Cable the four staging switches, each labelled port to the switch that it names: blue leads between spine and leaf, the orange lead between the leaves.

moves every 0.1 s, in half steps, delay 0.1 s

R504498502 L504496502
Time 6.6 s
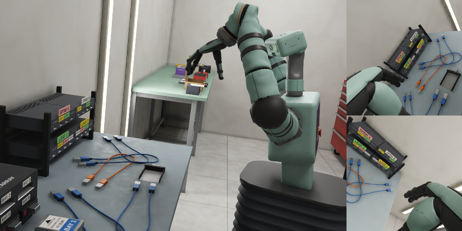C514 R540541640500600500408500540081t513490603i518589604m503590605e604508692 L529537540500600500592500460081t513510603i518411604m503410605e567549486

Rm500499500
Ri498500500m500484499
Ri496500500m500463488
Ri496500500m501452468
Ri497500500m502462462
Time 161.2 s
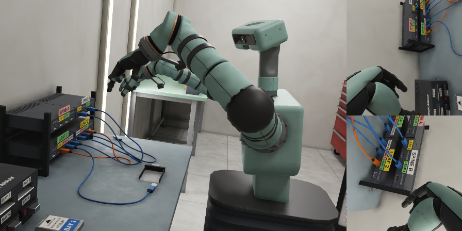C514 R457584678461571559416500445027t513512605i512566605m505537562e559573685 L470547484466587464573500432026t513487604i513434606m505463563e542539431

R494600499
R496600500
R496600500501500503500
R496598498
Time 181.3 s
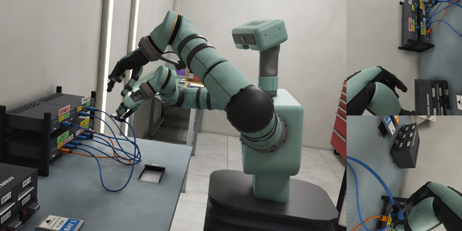C514 R463587574454581537437500422007t513525604i513551605m506538553e514578642 L470546484466587464573500432026t513487604i513434606m505463563e542538431

R429500554499464502500
R429506552501464503500
R429514548502464501500
R430524540500464500500
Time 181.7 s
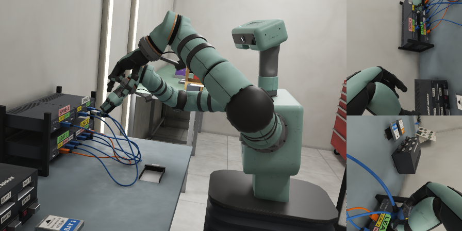C514 R446588585446581523461500408007t513525604i513551605m506538553e518582648 L470546484466587464573500432026t513487604i513434606m505463563e542538431

R437534529499466502500
R448540519501474503500
R462536512
R477526503502496501500
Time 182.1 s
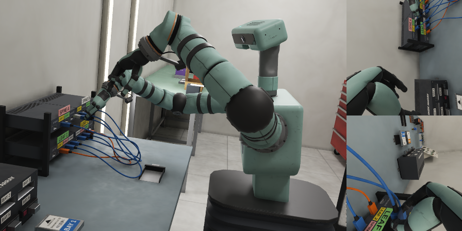C514 R431596592442581509484500401007t513525604i513551605m506538553e517584645 L470546484466587464573500432026t513487604i513434606m505463563e542538431

R492512499
hold
hold
hold
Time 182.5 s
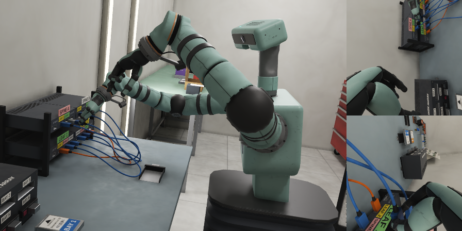C514 R427600592442581509485500401007t513525604i513551605m506538553e516585642 L470546484466587464573500432026t513487604i513434606m505463563e542538431

hold
R500498500
R497500501
R493498501
R490496502
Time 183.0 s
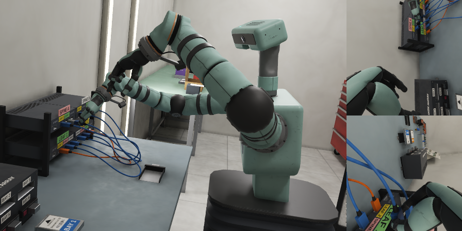C514 R427600592442581509485500401007t513525604i513551605m506538553e516585641 L470546484466587464573500432026t513487604i513434606m505463563e542538431

R489496504
R486494507
R483494508
R482496507
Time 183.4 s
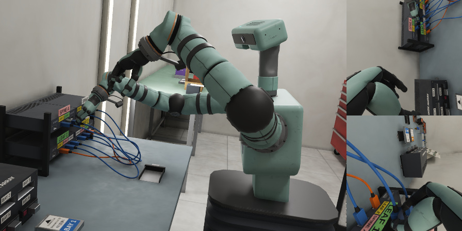C514 R423600593442581509486500401007t513525604i513551605m506538553e514583639 L470546484466587464573500432026t513487604i513434606m505463563e542538431

hold
R496498505
hold
Rt499515495i503485494
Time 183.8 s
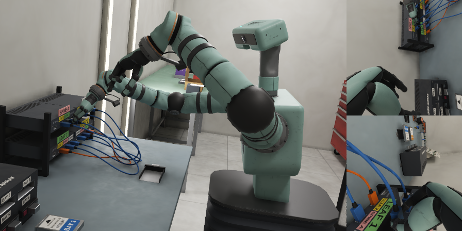C514 R421599593442581509486500401007t515525604i513551605m506538553e513582636 L470546484466587464573500432026t513487604i513434606m505463563e542538432

Rt499511497i502488496
R502500505t500504499i501496499
R505500504t500499500i499501500
R510500502t500499500i499501500
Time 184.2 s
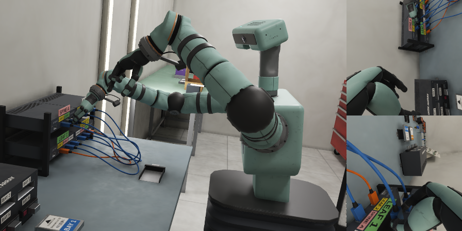C514 R421600593442581509486500401008t514525604i513552605m506538553e513582637 L470546484466587464573500432026t513487604i513434606m505463563e542538432

R517498501t500498500i499502500
R515498500t501498500i500502500
Rt500496500i500504500
hold
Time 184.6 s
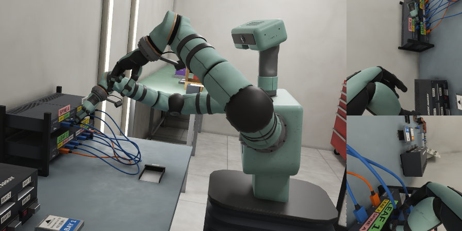C514 R423600593442581509485500401011t514522604i513554606m506538553e514584639 L470546484466587464573500432026t513487604i513434606m505463563e542538431

Rt499498500i500504500m500499504
R506498501t498504500i500496500m499499510
R521500502t498506500i500494500
R534504502
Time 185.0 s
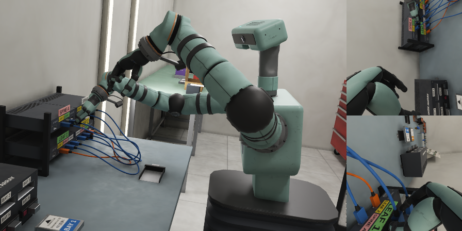C514 R424600593442581509485500401012t513521604i513556606m505536559e514584639 L470547484466587464573500432026t513487604i513434606m505463563e542538431

R525502502t500505500i501493500
R509500504498500499500t500504500
R501498503t500504500
R499496502t500501500i500497499
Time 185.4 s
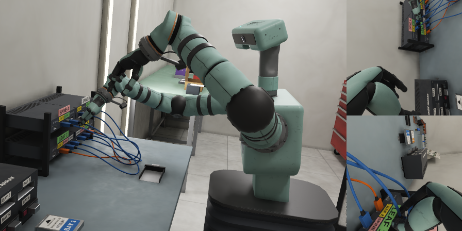C514 R428601593442581509485500401003t513527604i513549606m505537562e517586643 L470546484466587464573500432026t513487604i513434606m505463563e542538431

R498496504t501504498i501493497m500500498
R498496504t500502500i500500499m501500500
R497496503
R495496502t500501500i500499500
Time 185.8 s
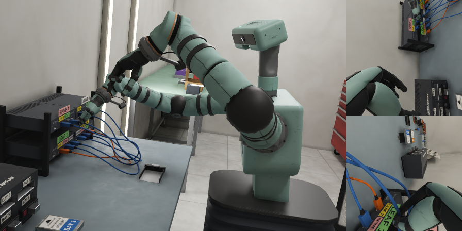C514 R427601593442581508485500401000t513530604i514547605m505537562e516586642 L470546484466587464573500432026t513487604i513434606m505463563e542538431

R493494501t500505498i501494498m500500498
R488494502t500504498
R489498504t500506498m500500497
Ri500495499m500500497
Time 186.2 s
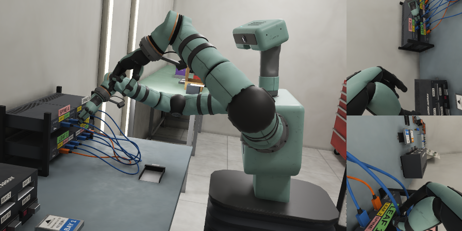C514 R426600593442581508486500401000t513529604i515546604m506537561e515585640 L470546483466587464573500432026t513487604i513434606m505463563e542538432

hold
Rm500500497
hold
hold
R491500507m500500498
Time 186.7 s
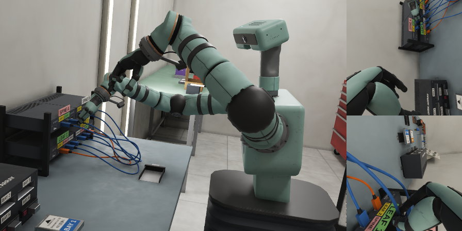C514 R425601593442581508486500401000t514529604i515546605m506537557e515585640 L470546484466587464573500432026t513487604i513434606m505463563e541538432

R486500507
R483498510
R485498509
R488498508
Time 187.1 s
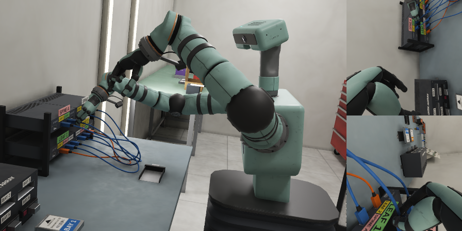C514 R423601593442581508486500401000t513530604i514546605m506537555e514584639 L470546484466587464573500432026t513487604i513434606m505463563e541538432

R490498509
hold
R493498506
R498498504
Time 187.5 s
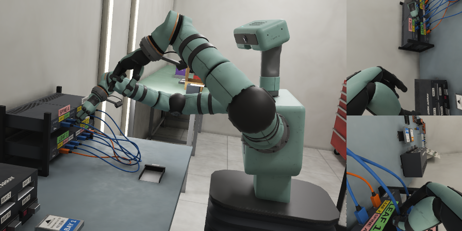C514 R423601593442581508486500401000t514530604i515546605m506537555e514584638 L470546483466587464573500432026t513487604i513434606m505463563e541538432

R503498503
R507498503
hold
hold
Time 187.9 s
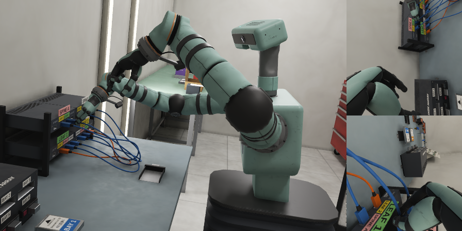C514 R423601593442581508485500401000t513530604i514546605m506537555e515584639 L469547484467587464573500432026t513487604i513434606m505463563e541538432

hold
R504496502t500502499i500497499
R506492502t501500500i500499500
R520472500t500499500i500501500
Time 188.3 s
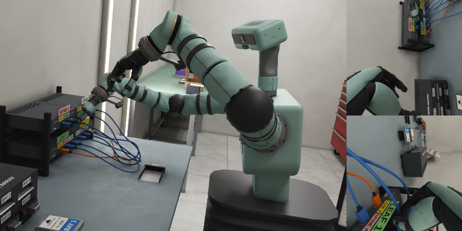C514 R424601593442581508485500401000t513530604i514546605m506537555e515584639 L470546484466587464573500432026t513487604i513434606m505463563e542538431

R539450500t500498500i500501500
R562436503t500497500i500503500
R577432508t500491500i499510500m500499503
R588438514t500486501i499515500m500498503
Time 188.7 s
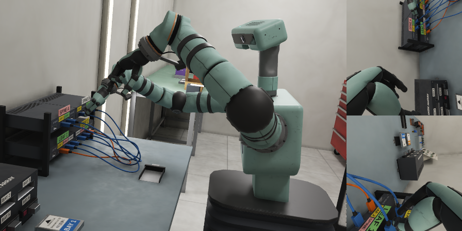C514 R433590594442581509485500401002t513528604i514548605m506537555e517582646 L470546484466587464573500432026t513487604i513434606m505463563e542538431

R593448521t500482501i500519500m500500506
R594454524t500480500i500520500
R590458524i500515500m500501504e537486551
R576466520
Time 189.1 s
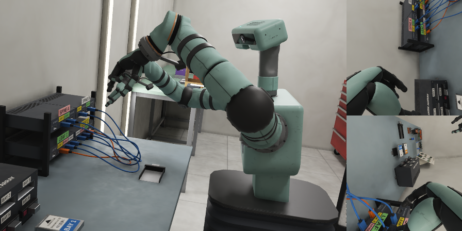C514 R453579598441580509485500401032t513509605i513570606m506536561e524579659 L470546484466587464573500432026t513487604i513434606m505463563e542538431

R557476514
R532486507t500499500
hold
hold
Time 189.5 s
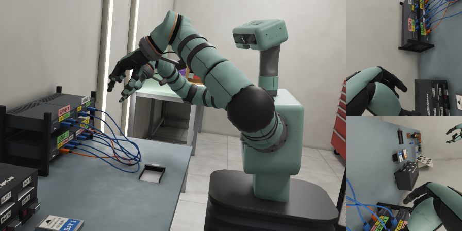C514 R463575600442581509485500401040t513503604i513575605m506536562e530576666 L470546484466587464573500432026t513487604i513434606m505463563e542538431

hold
hold
R504496502
hold
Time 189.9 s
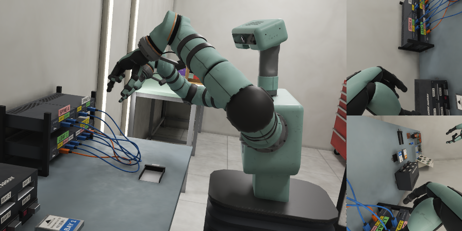C514 R463575600442581508485500401040t513503604i513575605m506536562e530576666 L470546484466587464573500432026t513487604i513434606m505463563e542538431

hold
hold
hold
hold
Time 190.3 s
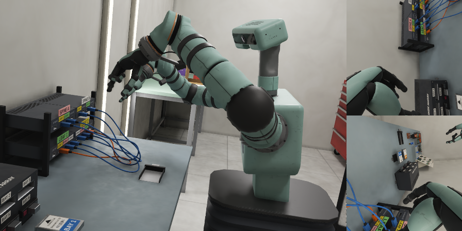C514 R463575600442581508485500401040t513503604i513575605m506536562e530576666 L470546484466587464573500432026t513487604i513434606m505463563e542538431

hold
hold
hold
hold
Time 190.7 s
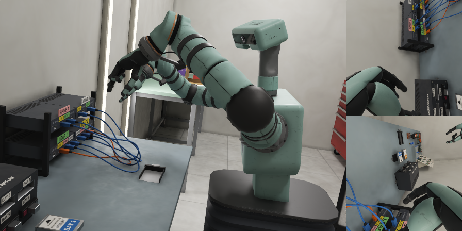C514 R463575600442581508485500401040t513503604i513575605m506536562e530576666 L470546484466587464573500432026t513487604i513434606m505463563e542538431

done
